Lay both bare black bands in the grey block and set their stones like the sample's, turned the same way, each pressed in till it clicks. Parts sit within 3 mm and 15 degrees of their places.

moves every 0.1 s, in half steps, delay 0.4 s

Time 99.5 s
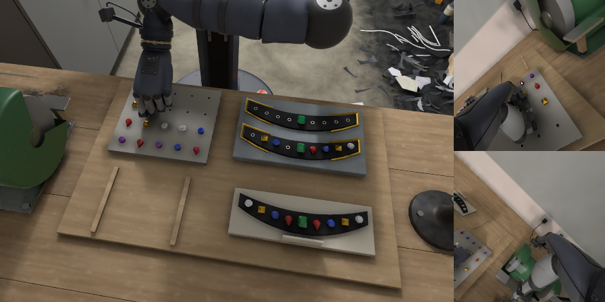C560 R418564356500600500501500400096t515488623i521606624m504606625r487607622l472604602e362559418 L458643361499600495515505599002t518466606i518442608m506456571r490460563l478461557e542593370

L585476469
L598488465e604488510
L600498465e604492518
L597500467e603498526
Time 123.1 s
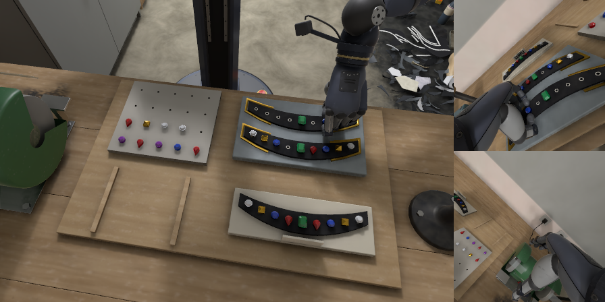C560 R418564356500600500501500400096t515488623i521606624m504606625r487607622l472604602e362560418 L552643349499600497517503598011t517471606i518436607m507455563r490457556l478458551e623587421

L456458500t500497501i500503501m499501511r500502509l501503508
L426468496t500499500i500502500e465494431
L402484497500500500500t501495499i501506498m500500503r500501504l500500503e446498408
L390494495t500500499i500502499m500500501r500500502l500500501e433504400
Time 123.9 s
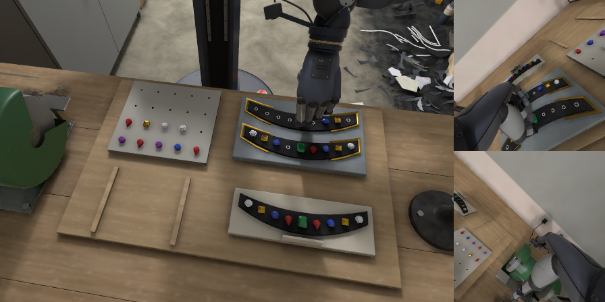C560 R418564356500600500501500400096t515488623i521606624m504606625r487607622l472604602e362559418 L530633348499600497517504598005t518468605i518440607m506457573r490460565l478461558e612586401

L391500497m500500501e398502436
L391500497t500501501e394504445
L394500496i500499500e397504456
L407506498e409504469
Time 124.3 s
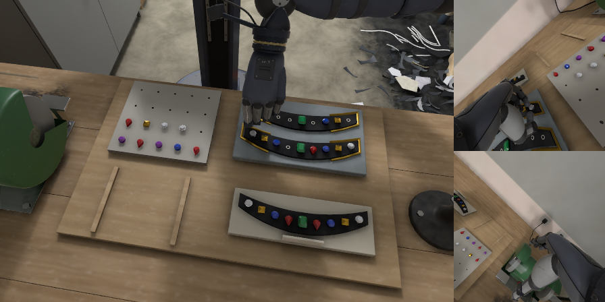C560 R418564356500600500501500400096t515488623i521606624m504606625r487607622l472604602e361559418 L505633348499600496516504599003t518467606i518440607m506457574r490460566l479461559e591588382

L425512500
L456514500498500502500
L480516499
L494512499
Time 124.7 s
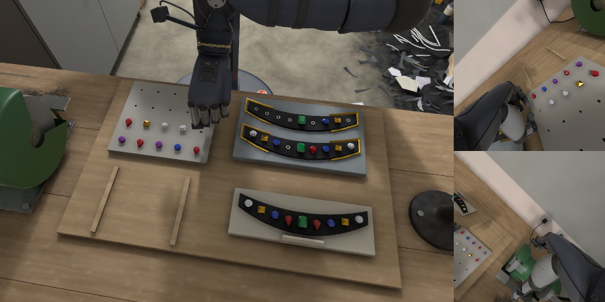C560 R418564356500600500501500400096t515488623i521606624m504606625r487607622l472604602e362559418 L482634347500600496516504599005t518467607i518438608m506457574r490460566l479461559e568588372

hold
L500500500
hold
hold
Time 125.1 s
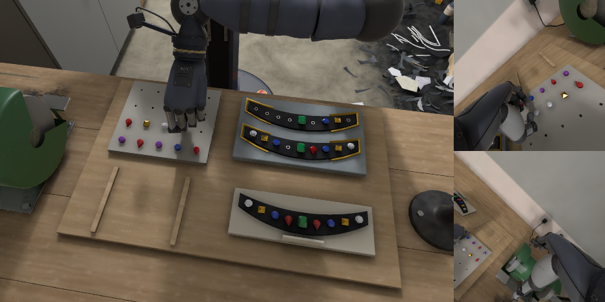C560 R418564356500600500501500400096t515488623i521606624m504606625r487607622l472604602e362559418 L476637347499600495516505599005t518468607i518438608m506457574r490460566l479461559e562591371

hold
L502512500
L500526498500498500500
L500528498
L500524500
L500518500
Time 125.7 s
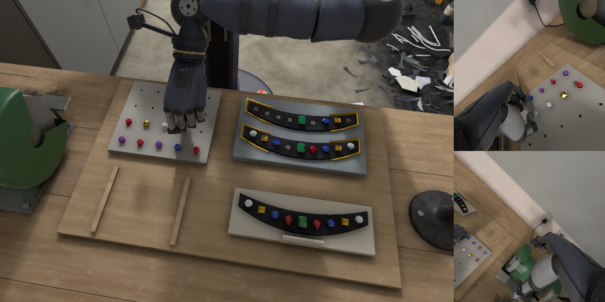C560 R418564356500600500501500400096t515488623i521606624m504606625r487607622l472604602e362559418 L476637346499600495516505599005t518468607i518438608m506457574r490460566l479461559e562591371

L500510500
hold
hold
Lt500496500i501505500
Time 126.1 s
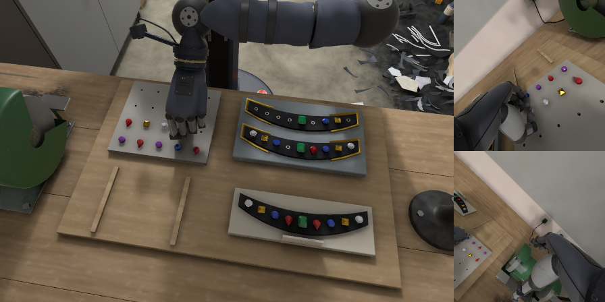C560 R418564356500600500501500400096t515488623i521606624m504606625r487607622l472604602e362559418 L476643346499600495515505599005t518468607i518438608m506457574r490460566l479461559e561595372

Lt500495500
Li501505500
Lt500500499i500501499
Lt500498497i500504497m500500498r500500498l500500499
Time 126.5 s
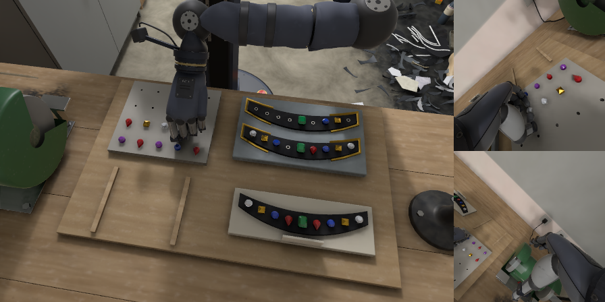C560 R418564356500600500501500400096t515488623i521606624m504606625r487607622l472604602e362559418 L475644346499600495515505599004t518467607i518438608m506457574r490460566l479461559e561595372

Lm500500497r500500497l500500497
Lt501496498m500500497
L502490500t501495498i501504498m500500497r500500497l500500497
L504480501t501496499i501503499m500500497r500500497
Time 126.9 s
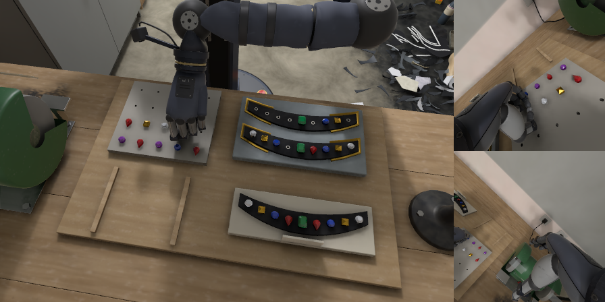C560 R418564356500600500501500400096t515488623i521606624m504606625r487607622l472604602e362559418 L475644346499600495515505599002t517466606i519442608m506457574r490460565l479461559e561595372

L512464502t500497499m500500497l500499498e512472498
L528454502i500503499m500500497r500499498
L556462504502500498500
L582476503
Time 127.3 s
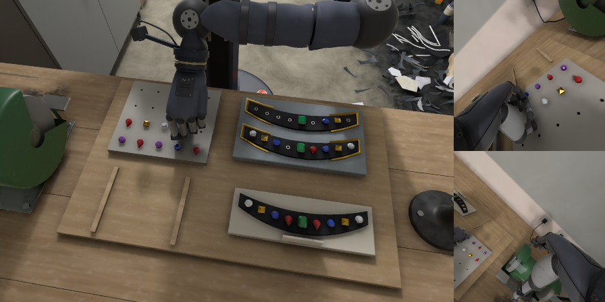C560 R418564356500600500501500400096t515488623i521606624m504606625r487607622l472604602e362559418 L476642346499600495515505599002t518466606i518442608m506457570r490460562l479461556e562594372

L598486503
L602496506500502500500e601494544
L600500506e600492552
L600500506e593492559
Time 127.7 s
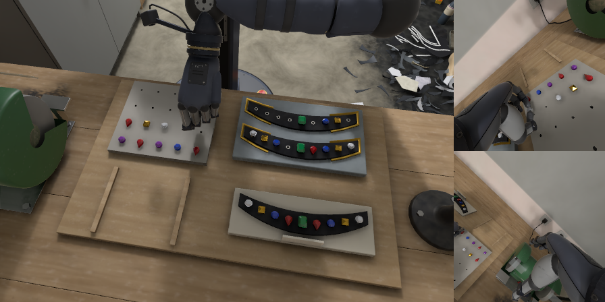C560 R418564356500600500501500400096t515488623i521606624m504606625r487607622l472604602e362559418 L488634347500600496515504599001t518466606i518442608m506457567r490459560l478460554e573589374

L600500506m500499501e590492567
L600500506502500500500
L600500506
L600500506
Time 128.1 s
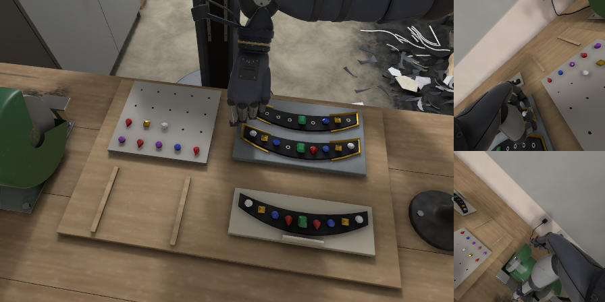C560 R418564356500600500501500400096t515488623i521606624m504606625r487607622l472604602e362559418 L510633348499600496516504599001t518466606i518442608m506457567r490459560l478460554e596587385

L600500506
L600500506
L600500506502502500500
L596502505e538484590
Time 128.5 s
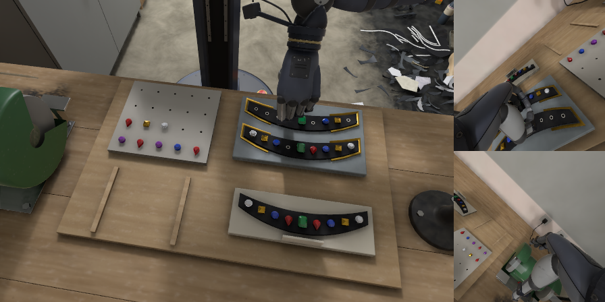C560 R418564356500600500501500400096t515488623i521606624m504606625r487607622l472604602e362560418 L533633349499600496516504599002t518466606i518442608m506456568r490459560l478460554e614586404

L582506503e526486574
L564508503i501504498m500500499
L538512501t500496498r500499499l500499499
L518512500t500498499i500503498
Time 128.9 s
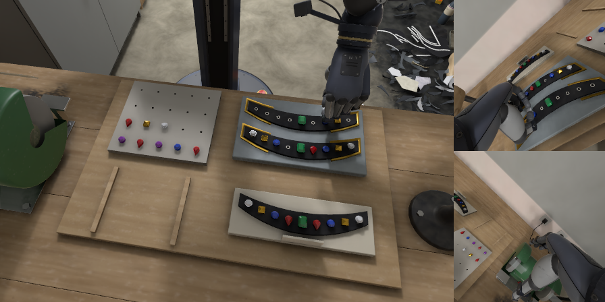C560 R418564356500600500501500400096t515488623i521606624m504606625r487607622l472604602e362560418 L555633351499600497517503598002t518466606i518442608m506456568r490459560l478460554e625584425

L506508501500500498500i500503498
L502504500r500500501l501501501
hold
L500500500
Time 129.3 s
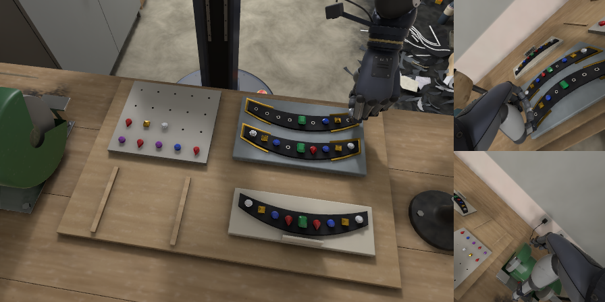C560 R418564356500600500501500400096t515488623i521606624m504606625r487607622l472604602e362559418 L564635351499600497517503598002t517466606i518442608m507456567r490458559l478459554e627583433

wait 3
L500508500
L498518500498500502500
L498520500
L500514500
